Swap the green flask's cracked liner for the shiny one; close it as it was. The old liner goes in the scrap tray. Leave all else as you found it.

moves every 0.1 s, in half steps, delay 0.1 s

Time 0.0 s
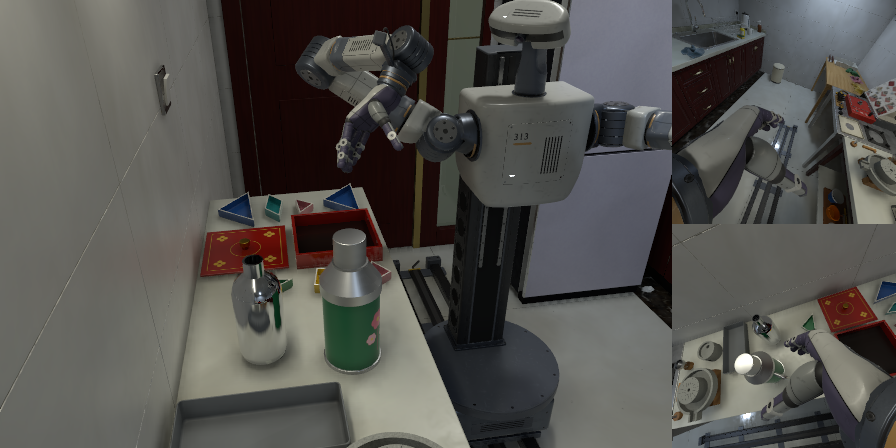C529 R513596490506567426413540528096t515488623i521606624m504606625r487607622l472604602e489573584 L651586450440565453435496576096t515512623i521394624m504394625r487393622l472396602e724606515

hold
R500494500 L500494500
R500482500e500482500 L500482500e500482500
R500466500e500464500 L500464500e500464500
R500452500e500454500 L500450500e500452500
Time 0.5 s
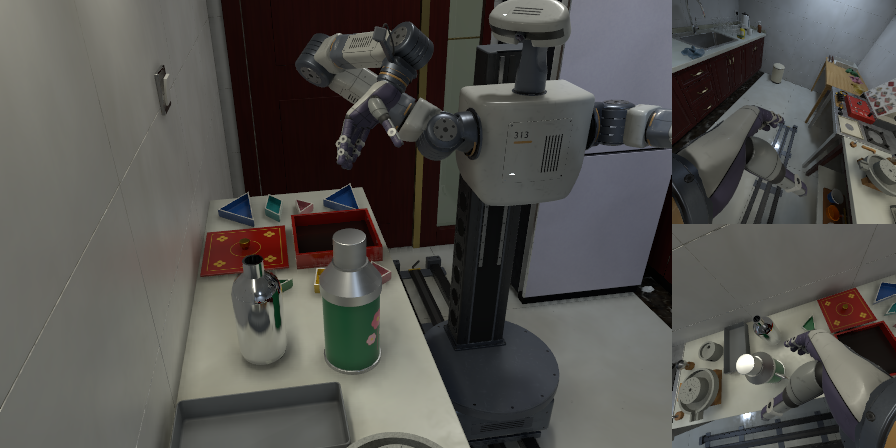C529 R513592490506567426413540529096t515488623i521606624m504606625r487607622l472604602e489569584 L651581450440565453435496576096t515512623i521394624m504394625r487393622l472396602e724602515

R501448502e502454499 L501450502e497452499
R500452500e503454501 L500452500e497454499
R500458500e500458500 L500456500e500458500
R500462500e497460499 L500462500e500460500
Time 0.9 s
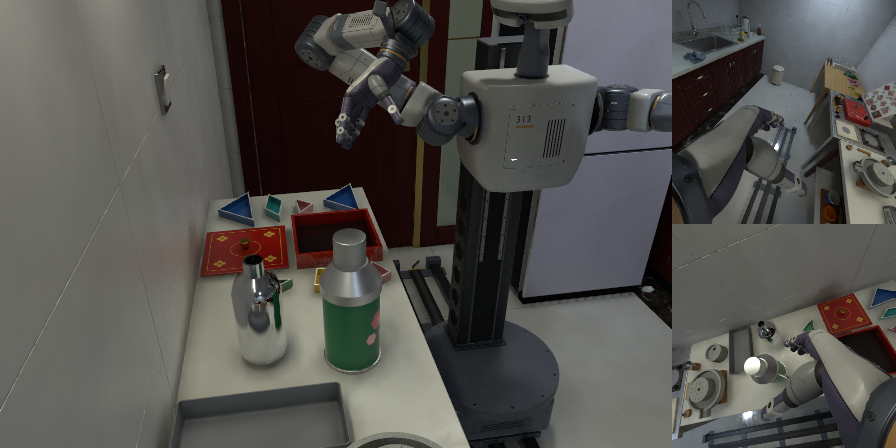C529 R513581490506567426413540529096t515488623i521606624m504606625r487607622l472604602e490560584 L651571450440565453435496576096t515512623i521394624m504394625r487393622l472396602e724592515

R500472500e496466499 L500474500e505468503
hold
hold
hold
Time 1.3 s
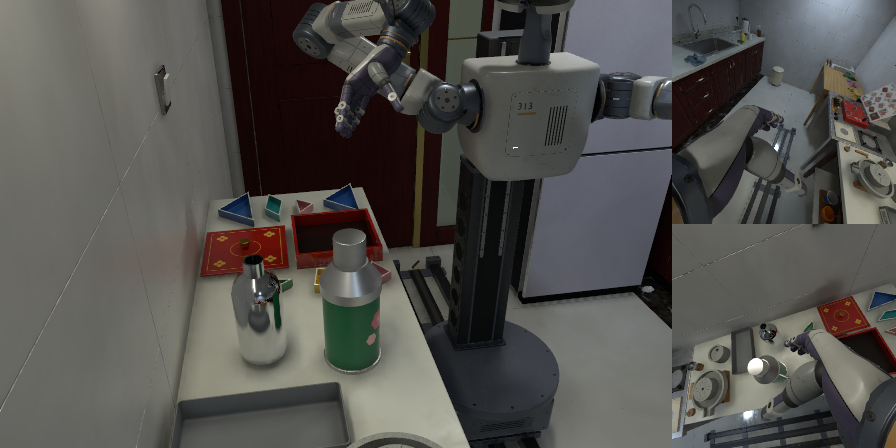C529 R513578490507567426413540528096t515488623i521606624m504606625r487607622l472604602e489555584 L651568450440565453435496576096t515512623i521394624m504394625r487393622l472396602e725588515

hold
hold
B500500499
B503500496
B507500489
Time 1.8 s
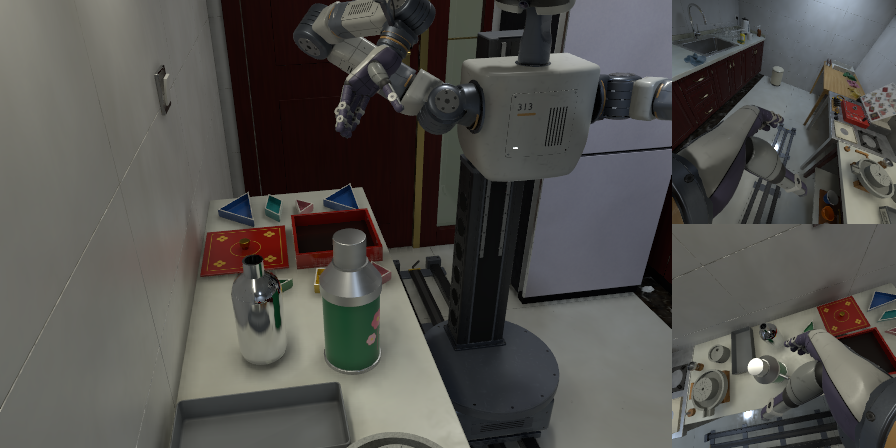C529 R513578490506567426413540529096t515488623i521606624m504606625r487607622l472604602e489555585 L651568450440565453436496576096t515512623i521394624m504394625r487393622l472396602e724588514

B513500482
B517500475
B522501469
B526502462
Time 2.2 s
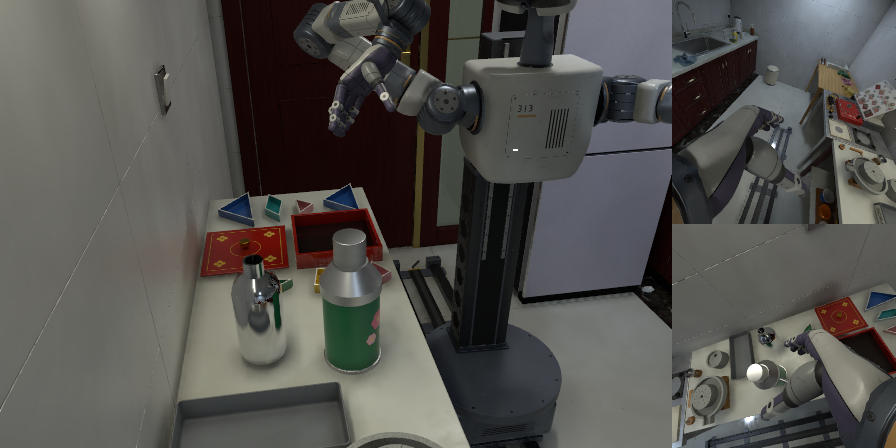C529 R508578491502567426415540534096t515488623i521606624m504606625r487607622l472604602e490555587 L643567442437565457440496580096t515512623i521394624m504394625r487393622l472396602e719588499

B531502456
B535503450
B540506445
B544509440
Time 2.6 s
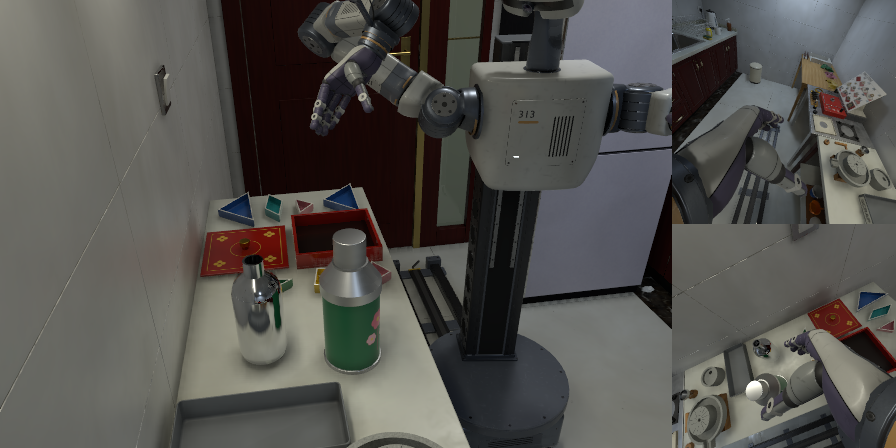C529 R497578493491567426420540545096t515488623i521606624m504606625r487607622l472604602e494555590 L624567426432565466452496588096t515512623i521394624m504394625r487393622l472396602e707588469

B547511435
B550513431
B552517428
B553522424
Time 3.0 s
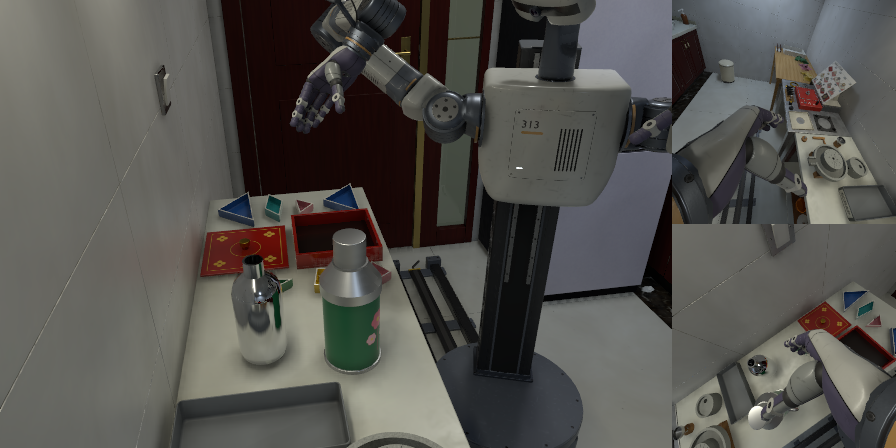C529 R487578496477567429431540560096t515488623i521606624m504606625r487607622l472604602e504556593 L598567405427565480471496595096t515512623i521394624m504394625r487393622l472396602e688588430

B554526421
B555529419
B553532418
B551537416
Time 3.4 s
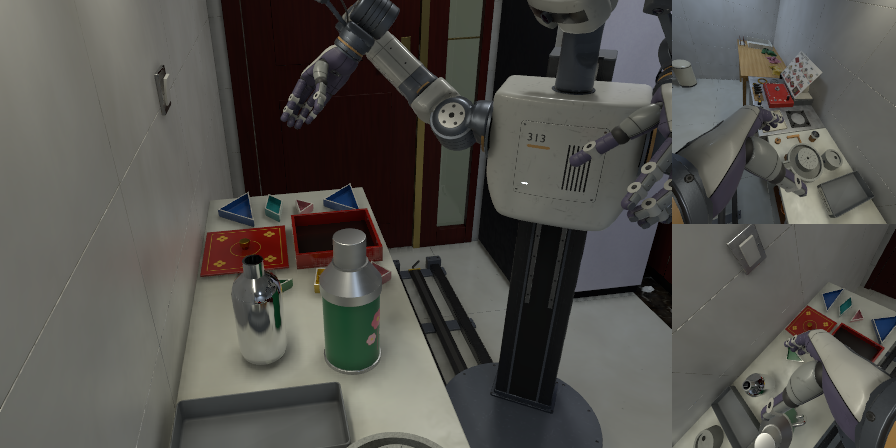C529 R482578503461567437447540575096t515488623i521606624m504606625r487607622l472604602e522556593 L568567388424565499494496600096t515512623i521394624m504394625r487393622l472396602e661588391

B548539416
B545541416
B541543416
B537544417
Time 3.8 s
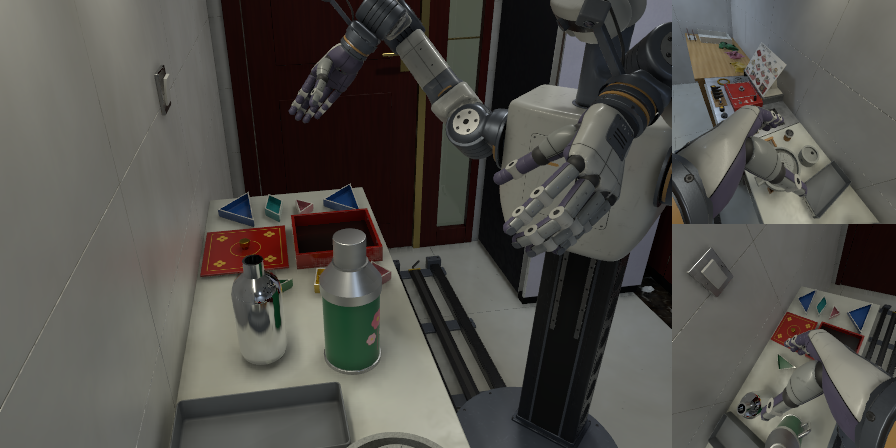C529 R485578513446567449468540586096t515488623i521606624m504606625r487607622l472604602e547556589 L538568380426565518520495598096t515512623i521394624m504394625r487393622l472396602e630588358

B531543420
B527542423
R501500504 B523540425
B518538430
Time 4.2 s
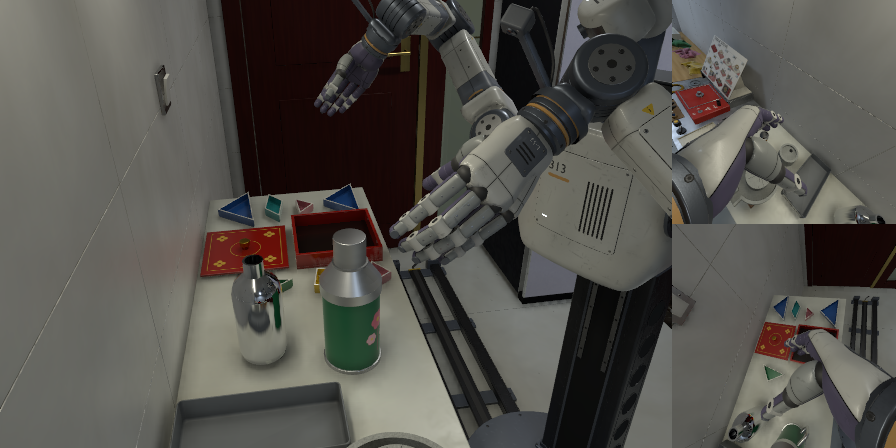C529 R496578523435567464490540591096t515488623i521606624m504606625r487607622l472604602e575556583 L516568381433565535543495590096t515512623i521394624m504394625r487393622l472396602e601588339

B514535433
B512532437
B509529442
B506526447
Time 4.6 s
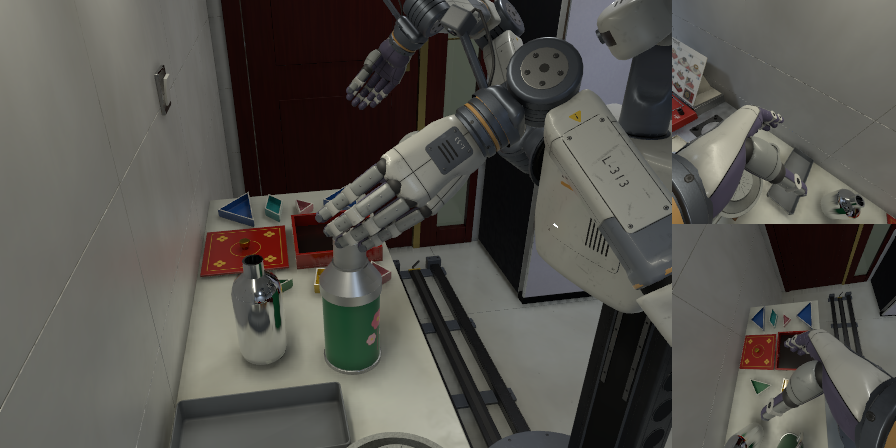C529 R510578533429567477508540591096t515488623i521606624m504606625r487607622l472604602e600555576 L502567389441565548560495580096t515512623i521394624m504394625r487393622l472396602e578588332

B504522453
B503518458
B502515464
B501512472
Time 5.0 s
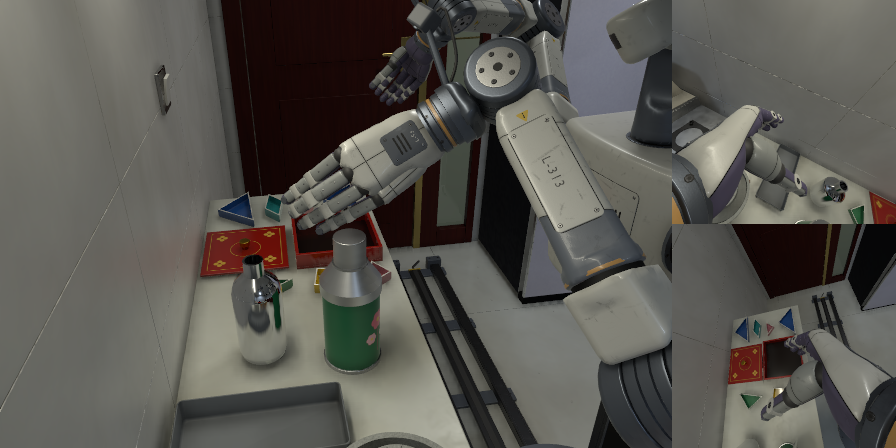C529 R523578540427567487521540589096t515488623i521606624m504606625r487607622l472604602e617555571 L495567399448565556571496571096t515512623i521394624m504394625r487393622l472396602e564588331

B501509478
B500506485
B500503492
hold
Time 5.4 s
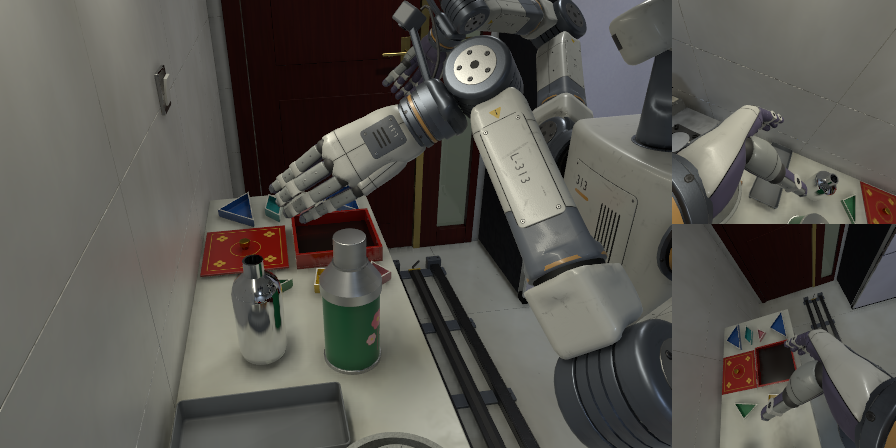C529 R530578542426567492527540588096t515488623i521606624m504606625r487607622l472604602e623555569 L493568404452565559575496566096t515512623i521394624m504394625r487393622l472396602e559588332

hold
hold
hold
hold
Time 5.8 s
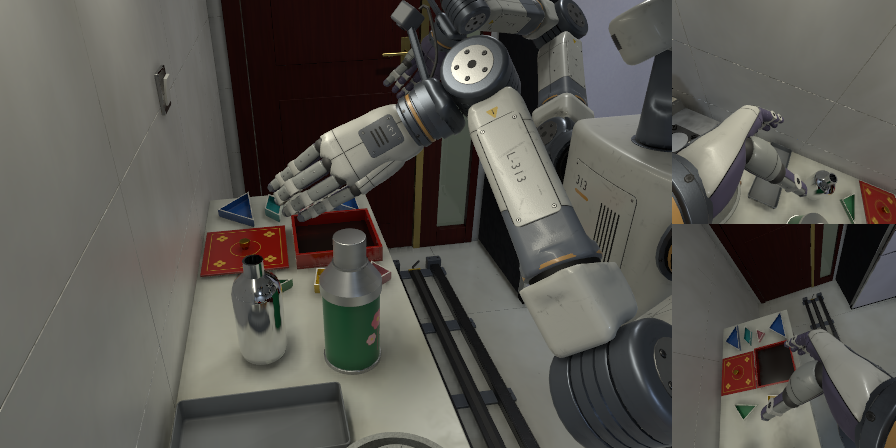C529 R529578543426567492527540588096t515488623i521606624m504606625r487607622l472604602e623555569 L492568404452565559575496566096t515512623i521394624m504394625r487393622l472396602e559588332

Rr500499500
Ri501500500m501500500r500482501l500495503
Ri502500500r501452490l503467506
Rm502500500r502437461l507440489
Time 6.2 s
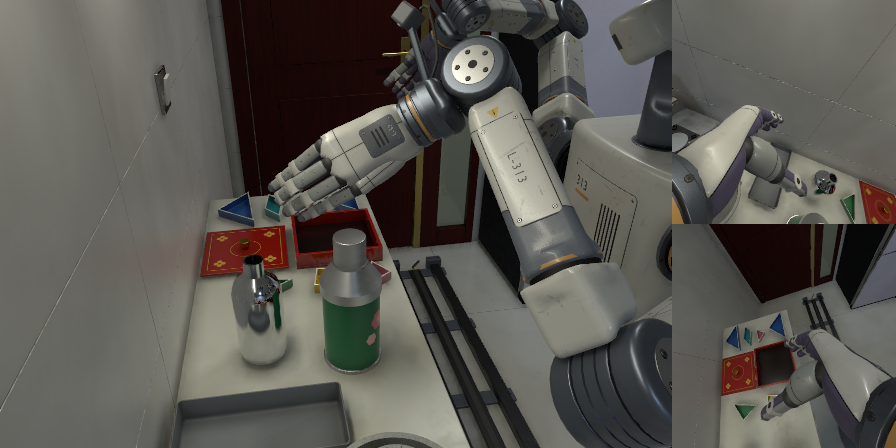C529 R529578543426567492527540588096t515488623i522605624m505606625r488586622l472595607e623555569 L492568404452565559575496566096t515512623i521394624m504394625r487393622l472396602e559588332

Ri502500500r502455449l507442460
Rr501481460l502469454
Rr501498480l501494468
Rl501501491
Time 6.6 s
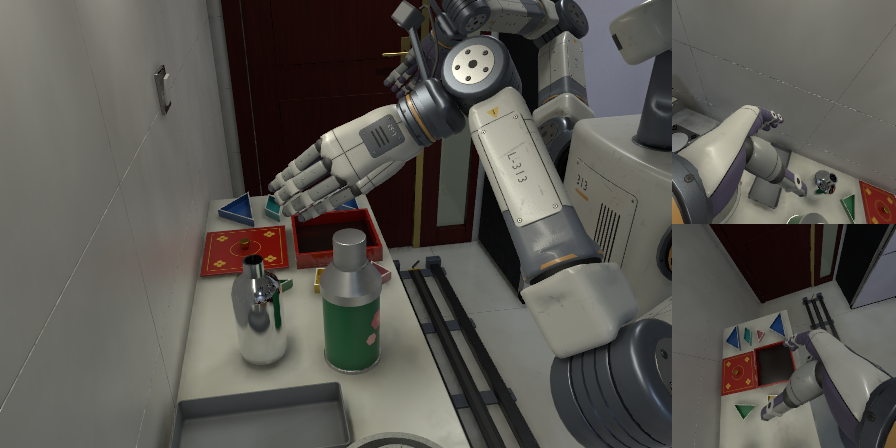C529 R529578543426567492527540588096t515488623i524605624m506606625r490540571l478539564e623555569 L493568404452565559575496566096t515512623i521394624m504394625r487393622l472396602e559588332

Rr501500495l501500496
Rr500500498 Lt500503499i500496498m500499499
Rr500500498 Lt499510495i500489494m500492496r500496498l500498499
Lt499517490i500483490m500488493r500492495l499493495
